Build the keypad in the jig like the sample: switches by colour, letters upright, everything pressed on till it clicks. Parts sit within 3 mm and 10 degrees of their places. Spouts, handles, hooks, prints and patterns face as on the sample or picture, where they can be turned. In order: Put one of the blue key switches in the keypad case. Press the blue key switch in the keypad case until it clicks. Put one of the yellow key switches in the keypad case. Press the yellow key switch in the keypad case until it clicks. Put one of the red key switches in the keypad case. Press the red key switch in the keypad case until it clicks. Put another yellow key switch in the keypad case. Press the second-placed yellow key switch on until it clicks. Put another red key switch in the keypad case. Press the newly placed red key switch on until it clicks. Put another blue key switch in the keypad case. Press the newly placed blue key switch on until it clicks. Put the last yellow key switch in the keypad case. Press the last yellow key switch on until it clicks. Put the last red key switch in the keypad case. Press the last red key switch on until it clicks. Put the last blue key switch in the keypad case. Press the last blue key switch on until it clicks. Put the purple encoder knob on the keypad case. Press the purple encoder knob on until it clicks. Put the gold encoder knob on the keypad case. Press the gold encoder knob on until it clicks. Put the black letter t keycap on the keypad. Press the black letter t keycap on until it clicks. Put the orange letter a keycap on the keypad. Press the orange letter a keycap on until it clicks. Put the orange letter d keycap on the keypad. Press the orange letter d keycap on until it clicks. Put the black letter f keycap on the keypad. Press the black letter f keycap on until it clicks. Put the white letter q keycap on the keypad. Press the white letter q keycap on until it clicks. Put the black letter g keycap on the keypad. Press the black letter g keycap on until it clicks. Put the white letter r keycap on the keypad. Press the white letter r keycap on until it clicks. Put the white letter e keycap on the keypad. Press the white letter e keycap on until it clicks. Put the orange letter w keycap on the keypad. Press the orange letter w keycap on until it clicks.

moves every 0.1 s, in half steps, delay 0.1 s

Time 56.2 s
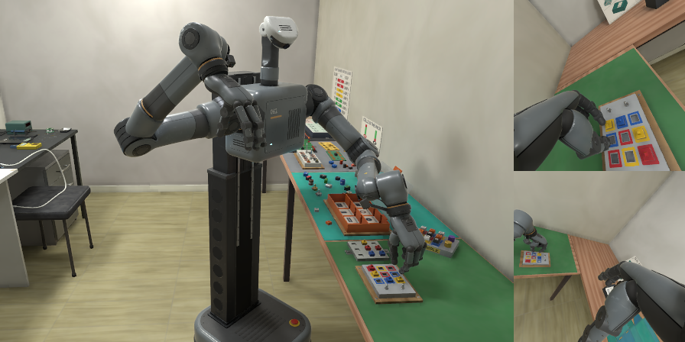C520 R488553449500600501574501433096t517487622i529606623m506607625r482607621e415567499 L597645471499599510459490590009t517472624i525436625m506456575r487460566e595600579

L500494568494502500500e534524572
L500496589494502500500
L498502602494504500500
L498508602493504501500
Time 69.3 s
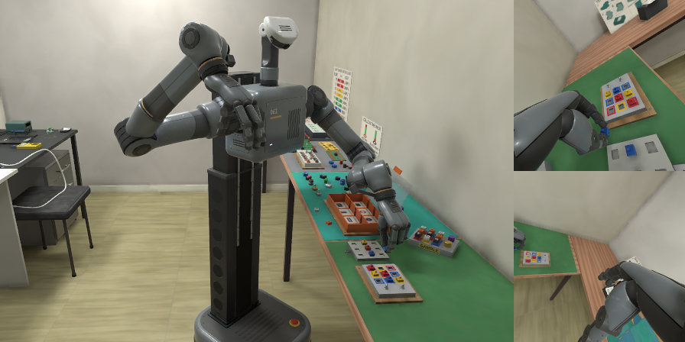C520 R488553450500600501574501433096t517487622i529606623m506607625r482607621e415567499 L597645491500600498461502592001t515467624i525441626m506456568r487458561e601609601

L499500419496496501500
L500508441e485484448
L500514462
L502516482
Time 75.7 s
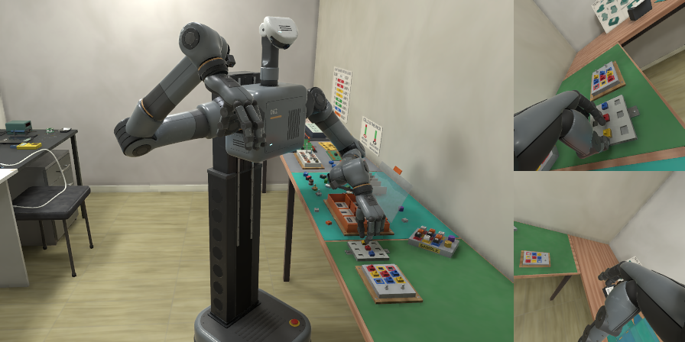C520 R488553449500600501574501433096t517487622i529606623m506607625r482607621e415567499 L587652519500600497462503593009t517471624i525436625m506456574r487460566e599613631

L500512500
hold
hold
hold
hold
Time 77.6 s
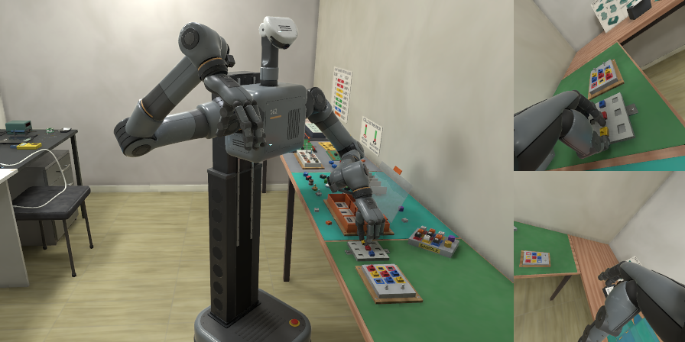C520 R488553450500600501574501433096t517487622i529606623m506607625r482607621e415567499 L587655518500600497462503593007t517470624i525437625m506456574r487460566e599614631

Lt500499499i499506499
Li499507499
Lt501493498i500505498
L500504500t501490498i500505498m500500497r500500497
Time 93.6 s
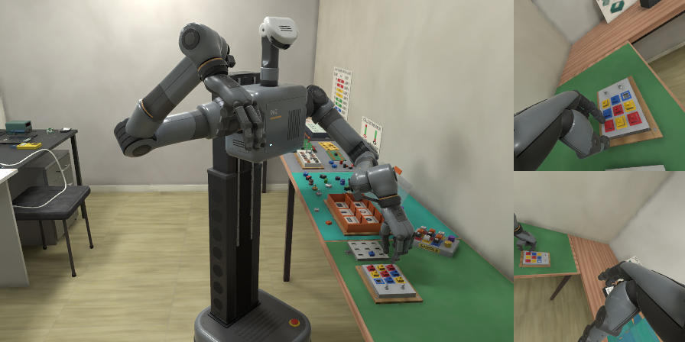C520 R488554449500600501574501433096t517487622i529606623m506607625r482607621e415567499 L596646485499599510459490591011t517471624i526431627m506457574r487460567e600605592

hold
hold
L497498508
L492498521497502500500
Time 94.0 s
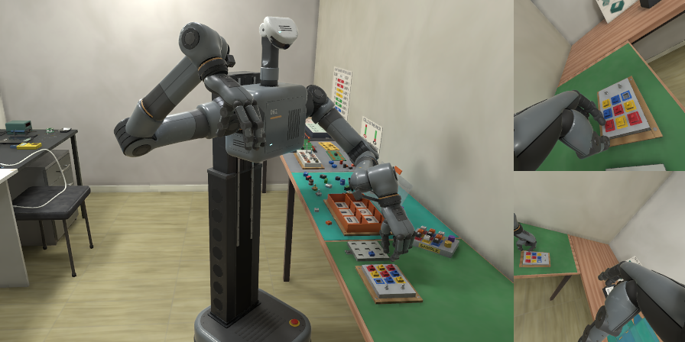C520 R488553449500600501574501433096t517487622i529606623m506607625r482607621e415567499 L596645485499599511459490591008t517471624i525436625m506457574r487460567e600605592

L486500540492502500500
L478506558489502500500
L475514564489502500500
L479520557490502498500
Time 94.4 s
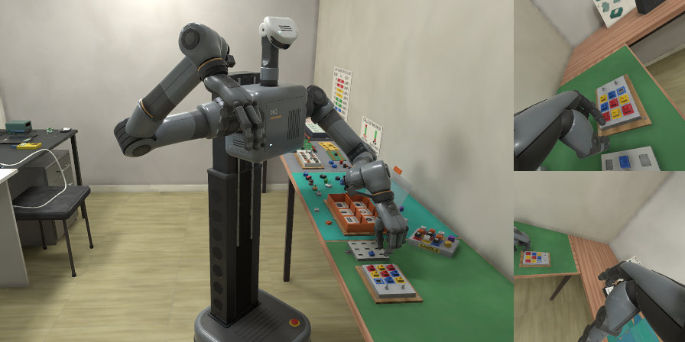C520 R488554449500600501574501433096t517487622i529606623m506607625r482607621e415567499 L592646493499600505461495592008t517471624i525436625m506457574r487460567e601609602

L486524538493502498500
L491526519497502500500
L495526507
L500524503
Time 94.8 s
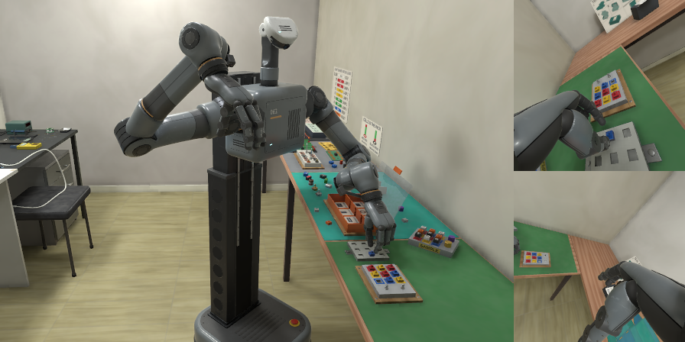C520 R488553450500600501574501433096t517487622i529606623m506607625r482607621e415567499 L589650501500600499462501592008t517471624i525436625m506457574r487460567e600613613

L500518500
L500512500
hold
hold
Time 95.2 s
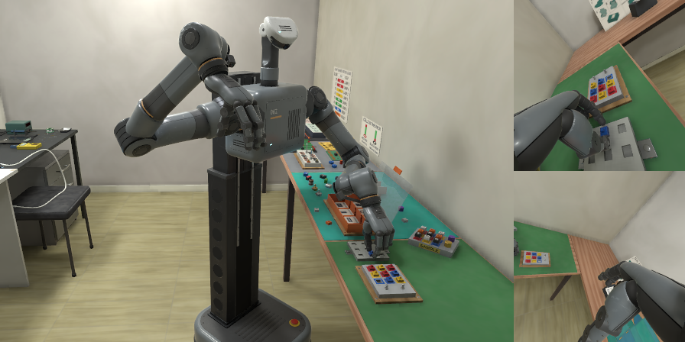C520 R488553449500600501574501433096t517487622i529606623m506607625r482607621e415567499 L589654502500600500462500593008t517471624i525436625m506457574r487460567e599614613

hold
hold
L501504499497500500500t500501500
hold
hold
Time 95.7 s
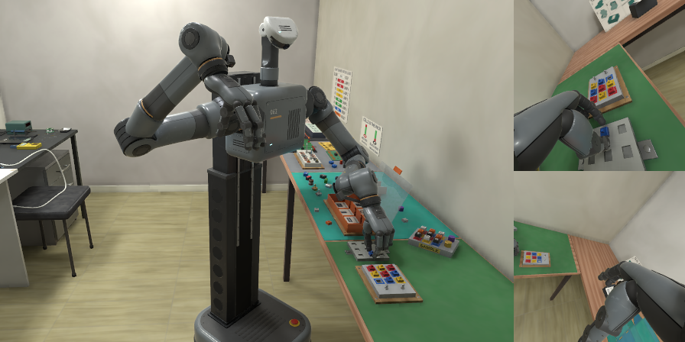C520 R488553450500600501574501433096t517487622i529606623m506607625r482607621e415567499 L589654501500600499462501593009t517472624i525436625m506457574r487460567e599614614

hold
Lt500495500i500504500
hold
L501504501
Lt500494500i499504500
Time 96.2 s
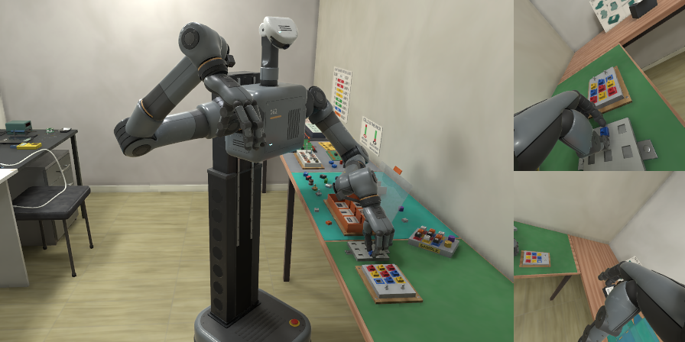C520 R488553450500600501574501433096t517487622i529606623m506607625r482607621e415567499 L589654502500600499462501593005t516470624i525439625m506457574r487460567e599615614

hold
Lt500496500i499504500
Lt501495499i500503499r500500499
Lt501494498i500504498m500500498r500500497
Lt501492498i499506498m500500497
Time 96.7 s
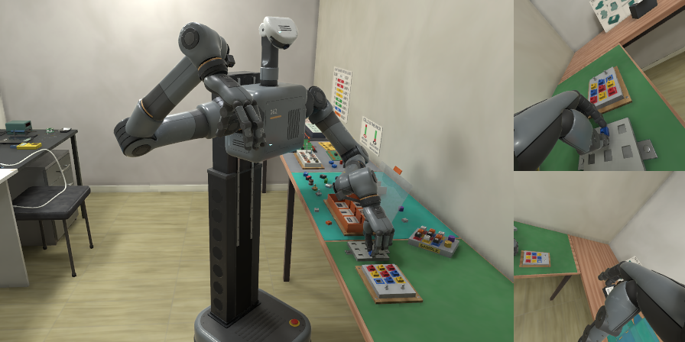C520 R488553450500600501574501433096t517487622i529606623m506607625r482607621e415567499 L589654502500600498462501593002t516468624i525441625m506457574r487460566e599615614

Lm500500497r500500497
L503500500m500500497r500500497
L503492500
L500480497
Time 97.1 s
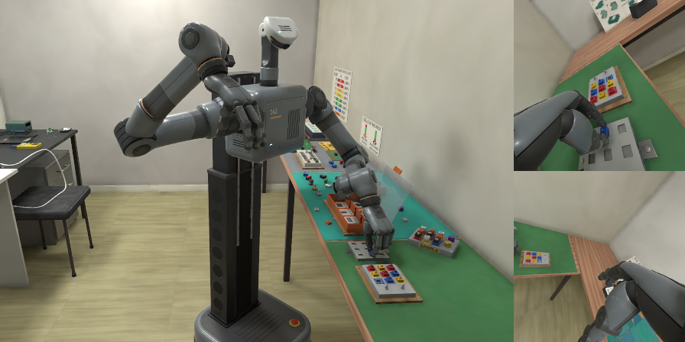C520 R488553449500600501574501433096t517487622i529606623m506607625r482607621e415567499 L589654502500600499462501593001t516467624i525441625m506457570r487459562e599615614

L500466494m500499498r500499499
L497462481503500500500
L493468460
L490478436506498500500e498480426
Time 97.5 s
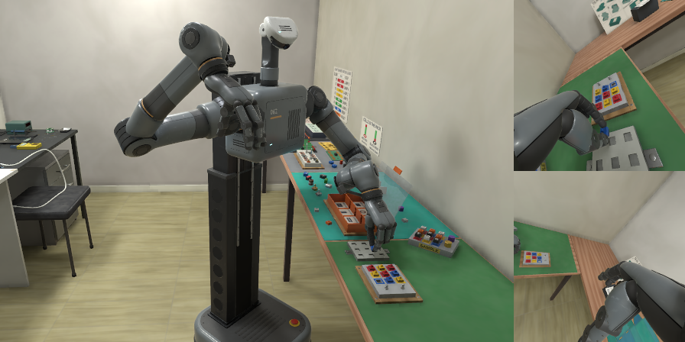C520 R488553450500600501574501433096t517487622i529606623m506607625r482607621e415567499 L588647497500600500462500593002t516466624i525441625m506456568r487459561e599612608

L488486416508498500500e489474405
L486492405508498500500e478470396
L483496402508498500500e471464397
L485500410506498500500
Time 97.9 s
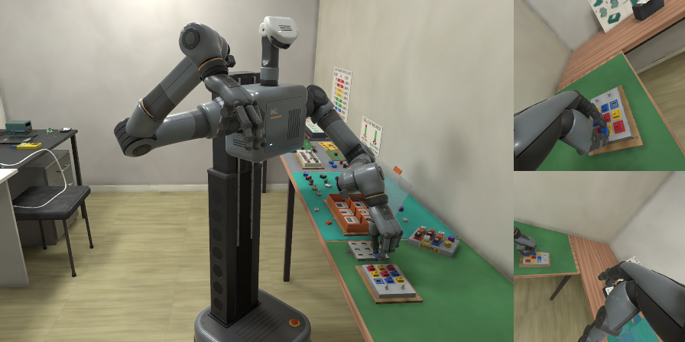C520 R488553449500600501574501433096t517487622i529606623m506607625r482607621e415567499 L586645480500600506461494592002t516466624i525441625m506456568r487459561e597608592

L488506424504498502500
L491512446503498500500
L494514467
L499514484500500500500
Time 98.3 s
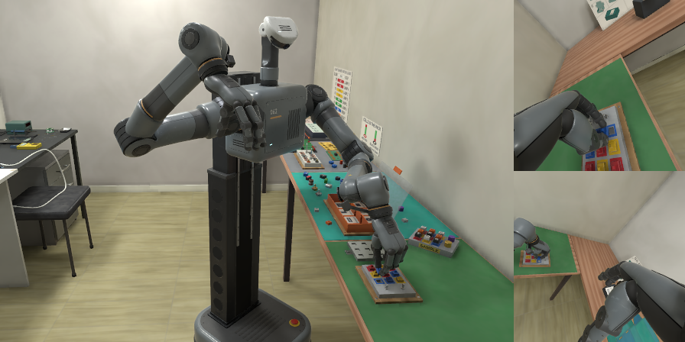C520 R488554449500600501574501433096t517487622i529606623m506607625r482607621e415567499 L583646466499599510459491591002t516466624i525441625m506456568r487459561e589601574

L500512494
L500508497
L500504500
hold
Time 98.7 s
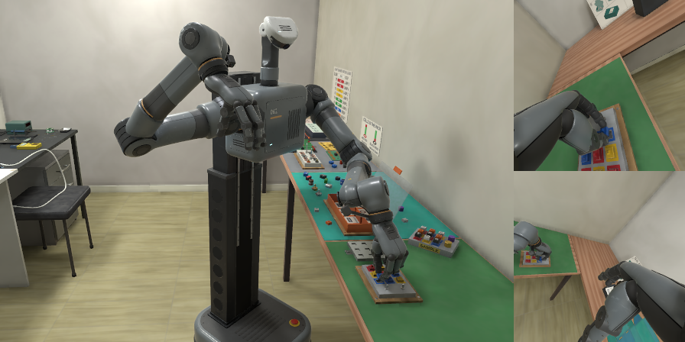C520 R488553449500600501574501433096t517487622i529606623m506607625r482607621e415567499 L583648464499599510459490591002t516466624i525441625m506456568r487459561e587600572

hold
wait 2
L503502503493498498500
L503506506486496499500
L500510506487496501500
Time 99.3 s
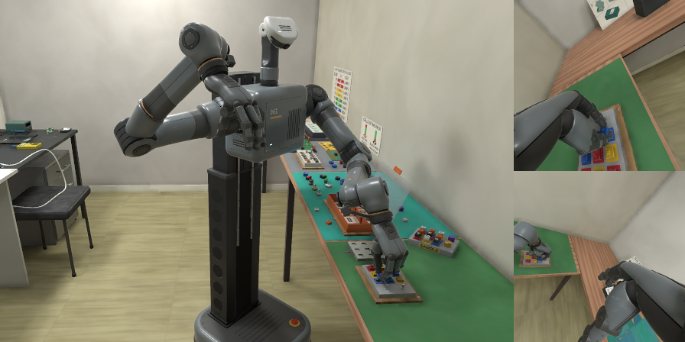C520 R488554449500600501574501433096t517487622i529606623m506607625r482607621e415567499 L584649464500600506458494591002t516466624i525441625m506456568r487459561e588602575

L501514504492498500500
L500512500
L500508500
hold
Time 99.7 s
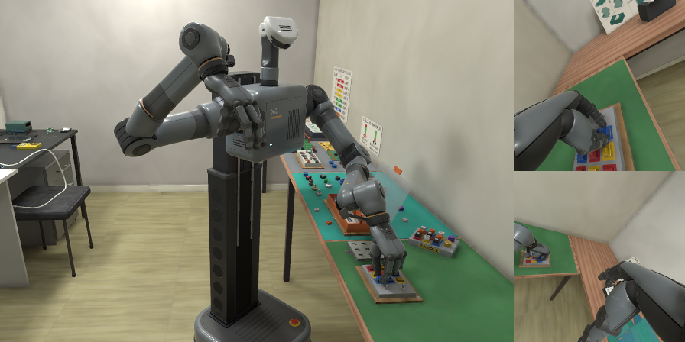C520 R488553450500600501574501433096t517487622i529606623m506607625r482607621e415567499 L584651465500600501457499590002t516467624i525441625m506456568r487459561e588604577

L500502500
Lt503493498
hold
hold
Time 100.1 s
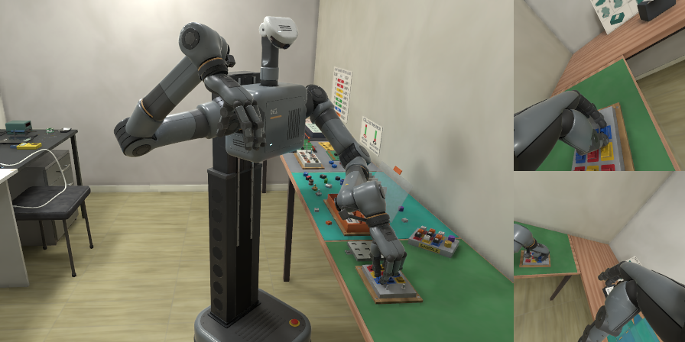C520 R488553450500600501574501433096t517487622i529606623m506607625r482607621e415567499 L584651465500600501457499590002t516467624i525441625m506456568r487459561e588604577

L500500500t501497499i500503499
L500498500t499500500i500501500
Lt499501500i500499500
Lt499502500i500498500
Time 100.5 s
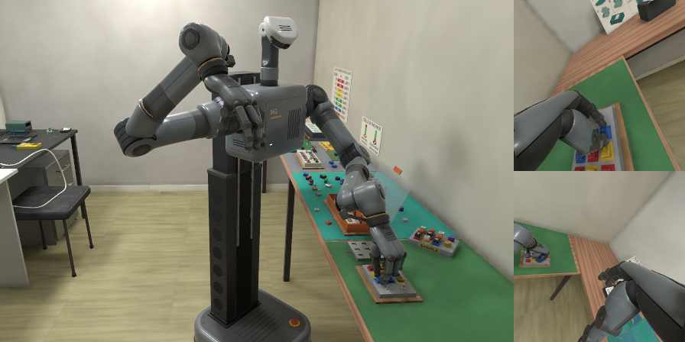C520 R488553449500600501574501433096t517487622i529606623m506607625r482607621e415567499 L584651465499600501457499590002t516467624i525441625m506456568r487459561e588604577

Lt500502500i500498500
L501500499t500503500i500497500
L500500497501500501500t500506500i500497500m500500503r500501502
L500498497m500501504r500501504
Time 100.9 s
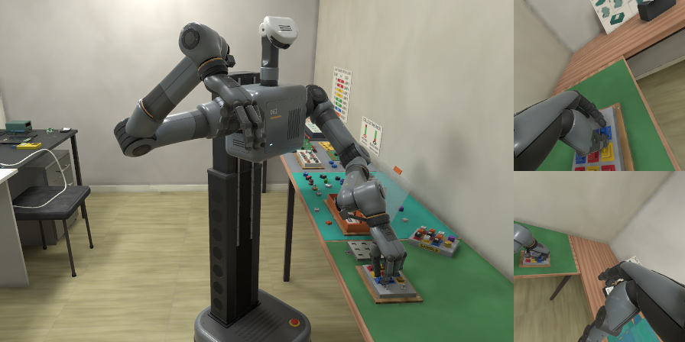C520 R488553449500600501574501433096t517487622i529606623m506607625r482607621e415567499 L584651464499600501457499590005t516469624i525438625m506456568r487459561e588604576

L501496499503500500500t501505500m500501505r500501504
L501492499m500500504r500500503
L500480500506500500500t501502500i500499500r500500502
L498468504508500500500t500499500
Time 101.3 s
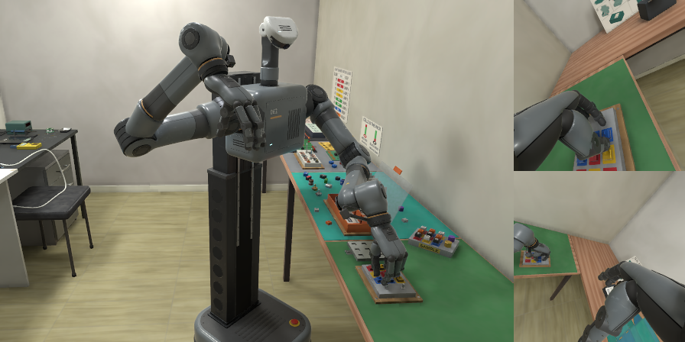C520 R488553449500600501574501433096t517487622i529606623m506607625r482607621e415567499 L584650464499600503457497590010t517473624i525436625m506457573r487460565e588603575

L496474520508500500500t500498500r500500501
L496490534507500502500
L496506525506500500500t500498500
L498516510t500499500
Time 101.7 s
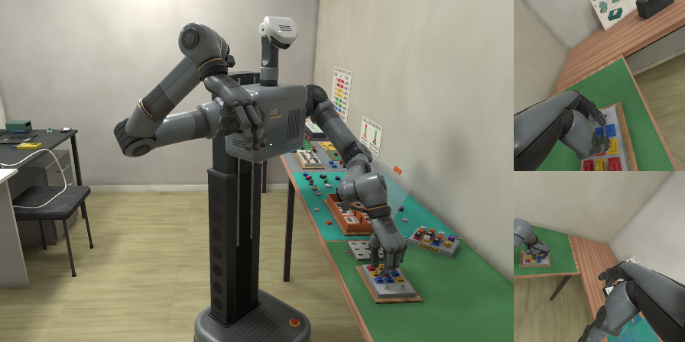C520 R488554449500600501574501433096t517487622i529606623m506607625r482607621e415567499 L583646469498600509457491590010t517472624i525436625m506456574r487460566e589603577

L500524500503500500500
L499526499
L500530503
L498534504i500496501
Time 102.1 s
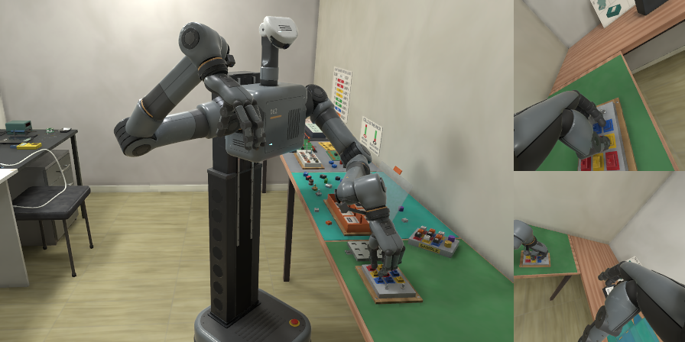C520 R488553450500600501574500433096t517487622i529606623m506607625r482607621e415567499 L583648469499600509457491590007t517471624i525439624m506456574r487460566e589603576

L498536504
L500532506i501494502
L498518507i501492503
L498504507i501491503e506494500
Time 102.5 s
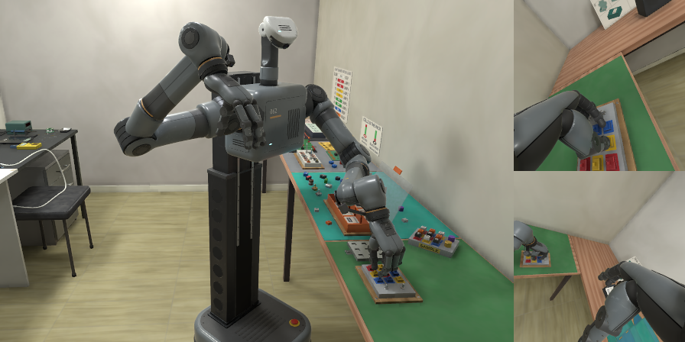C520 R488553450500600500574500433096t517487622i529606623m506607625r482607621e415567499 L583648468499600508457493590007t517472624i525441623m506456574r487460566e589603576

L498492504i501492503e509490498
L501482501i501493502
L500482500i500497501
Li500503499
